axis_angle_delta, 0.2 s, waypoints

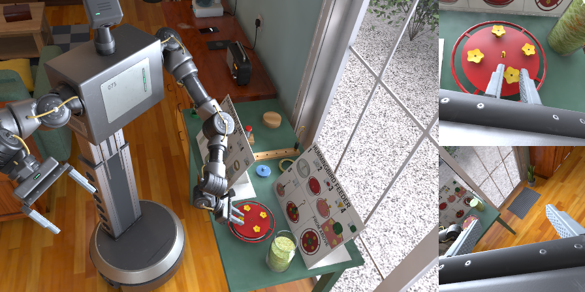R 420 -440 591, 78 17 -60, 15 -98 -9, 110. L 606 82 71, 63 42 -65, 56 -83 0, 26. Camera 941 -637 1324, -37 57 -73, 80 59 6

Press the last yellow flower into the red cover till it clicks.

right position: 0.0 0.0 0.0; rotation: -0.14 0.09 0.98 0.1
left position: -0.1 -0.1 -0.9; rotation: 0.11 0.41 -0.91 0.1; gripper: 1.6
